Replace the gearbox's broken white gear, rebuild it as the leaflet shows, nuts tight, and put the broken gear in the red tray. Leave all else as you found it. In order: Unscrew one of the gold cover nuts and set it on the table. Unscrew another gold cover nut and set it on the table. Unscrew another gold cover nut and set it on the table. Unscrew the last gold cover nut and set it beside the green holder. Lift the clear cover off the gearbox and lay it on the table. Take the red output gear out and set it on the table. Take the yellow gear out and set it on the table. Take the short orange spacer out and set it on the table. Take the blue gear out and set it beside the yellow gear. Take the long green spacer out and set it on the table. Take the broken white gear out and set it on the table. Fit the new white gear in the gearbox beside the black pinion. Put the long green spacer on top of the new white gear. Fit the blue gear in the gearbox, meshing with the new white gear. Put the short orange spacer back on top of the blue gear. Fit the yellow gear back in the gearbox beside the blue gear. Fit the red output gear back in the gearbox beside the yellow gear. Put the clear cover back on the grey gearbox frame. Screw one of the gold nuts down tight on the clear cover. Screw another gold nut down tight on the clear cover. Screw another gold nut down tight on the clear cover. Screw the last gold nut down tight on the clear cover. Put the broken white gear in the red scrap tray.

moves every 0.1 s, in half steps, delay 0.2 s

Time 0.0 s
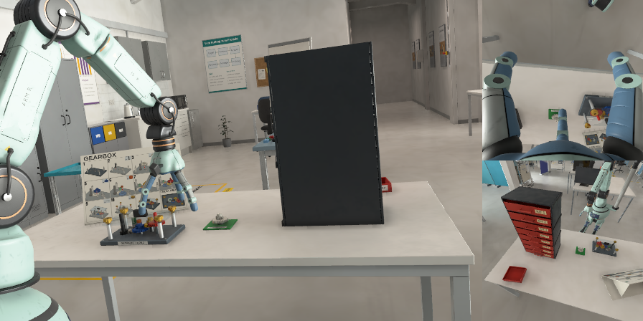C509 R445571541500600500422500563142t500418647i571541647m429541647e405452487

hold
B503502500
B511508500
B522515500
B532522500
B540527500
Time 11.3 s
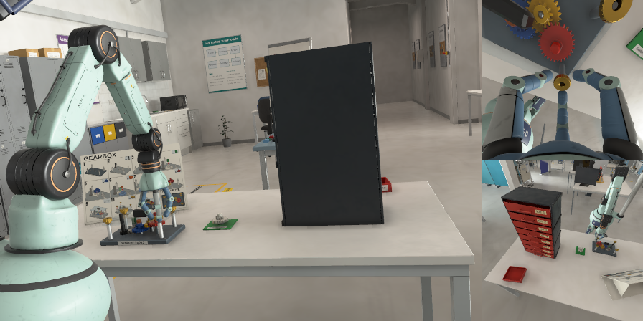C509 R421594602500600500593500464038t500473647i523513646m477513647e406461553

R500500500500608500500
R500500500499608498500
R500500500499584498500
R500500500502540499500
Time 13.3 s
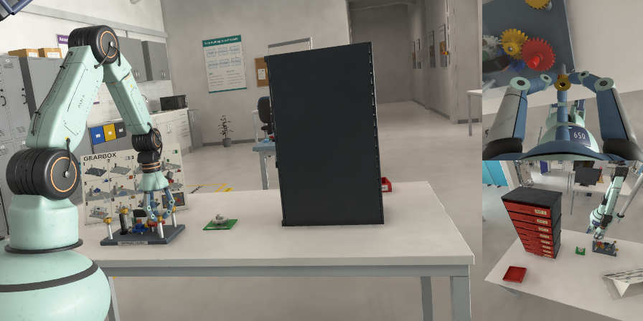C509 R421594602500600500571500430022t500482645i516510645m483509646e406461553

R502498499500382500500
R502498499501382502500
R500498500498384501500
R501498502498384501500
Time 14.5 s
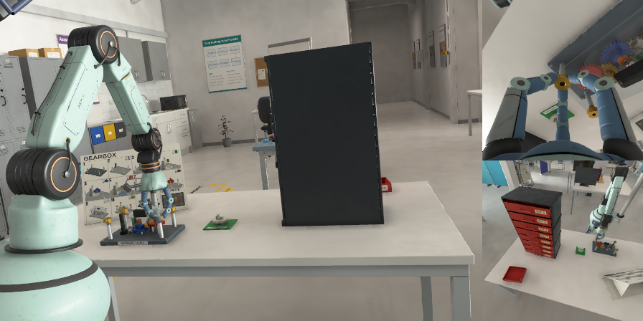C509 R420594602500600499468501595021t500482646i516509645m484509646e406461553

R501498502500384500500m515491491
R501498502500382500500
R501498502500384500500
R501498502500384500500
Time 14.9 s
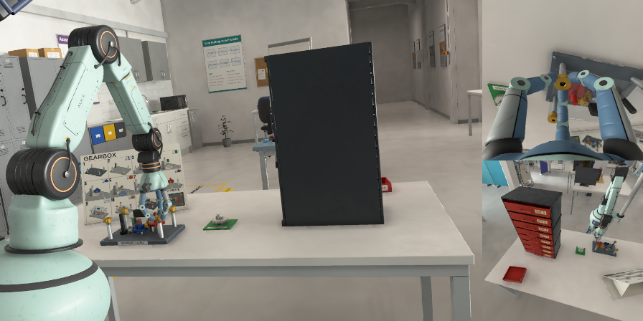C509 R421594602500600500410500544021t500482646i517509645m484510646e406461553

R500498500500384500500
R500498500500384500500
R501498502500382500500
R501498502500410500500
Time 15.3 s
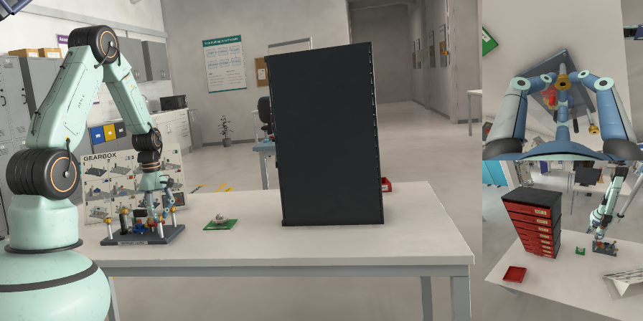C509 R421594602500600500409500459021t500482646i516510645m484510646e406461553

R500498500500458500500
hold
Rt500511495i488491493m513491493
R500498500500500500500t500508496i491493495m510493495
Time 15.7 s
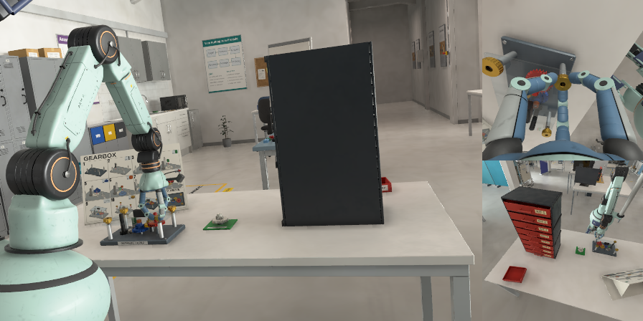C509 R421594602501600500451500413021t500483646i516510645m484510646e406461553

Rt500504498i495496497m505496497
Rt500501500i499500500m501500500
Rt500498500i501501500m499501500
Rt500496500i503502500m497502500
R500500500t500493500i505503500m495503500
Ri506503500
Ri503501500
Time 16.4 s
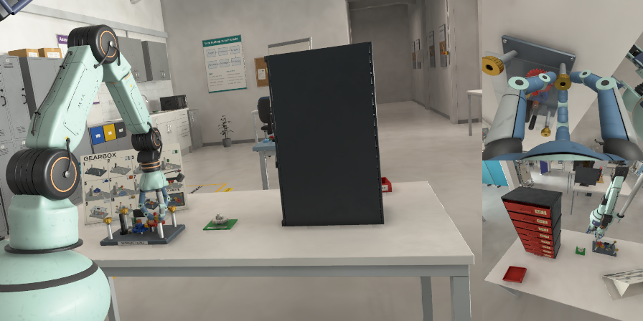C509 R421594602501600500451500413028t500479646i519512646m481511646e406461553

Rt500498500i501500500
R500500500500526500500i500500501m499500500
R500500500500574500500
R500500500500606500500
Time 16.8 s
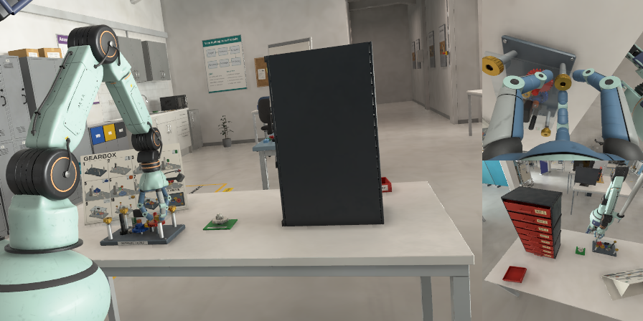C509 R421594602501600500444500417037t500473646i523513646m477514647e406461553

R500500500500614500500
R500500500500616500500
R500500500502616499500
R500500500502616499500
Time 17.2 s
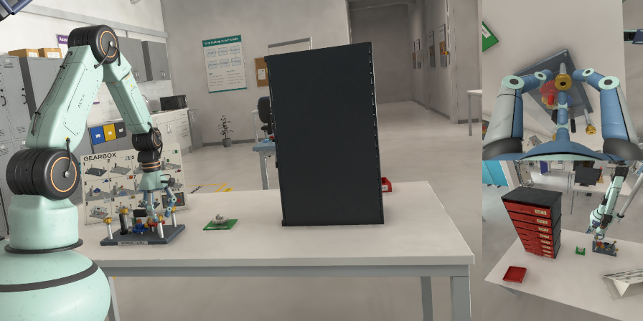C509 R421594602500600500403500475038t500473646i523514647m477513647e406461553

R500500500500618500500
R500500500500616500500
R500500500500616500500
R500500500500616500500
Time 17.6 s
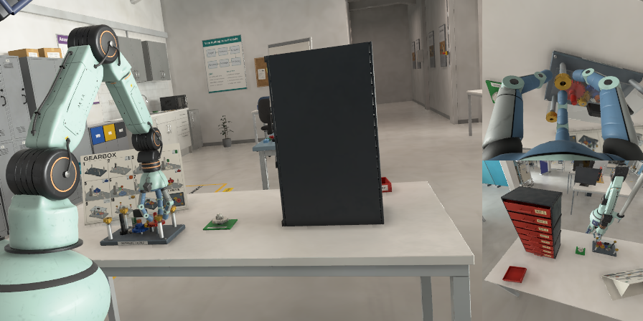C509 R421594602500600500427500569038t500473646i523514647m477513647e406461553

R500500500500618500500
R500500500500616500500
R500500500500616500500
R500500500500616500500
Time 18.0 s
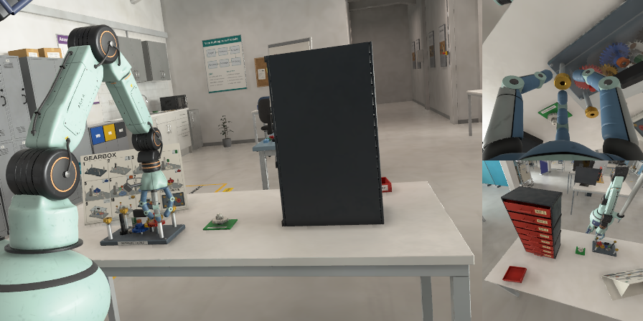C509 R421594602500600500497500600038t500473646i523514647m477513647e406461553

R500500500500616500500
R500500500501616497500
R500500500501616497500
R500500500500618500500
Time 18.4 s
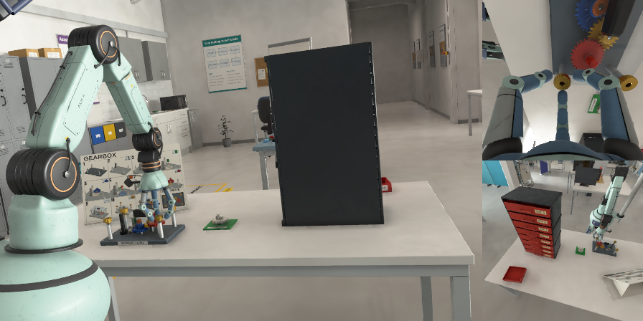C509 R421594602500600500582500557038t500473646i523514647m477513647e406461553

R500500500500616500500
R500500500502616499500
R500500500502616499500
R500500500500616500500
